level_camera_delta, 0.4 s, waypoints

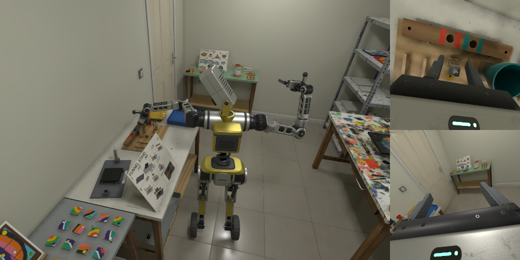R 684 604 1586, -28 9 96, 95 14 27, 110. L -431 1048 1600, -39 92 7, 17 0 99, 50. Base. Camera 1929, 2 55 83, 100 -3 0

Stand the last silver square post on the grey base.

L501497499500500500461
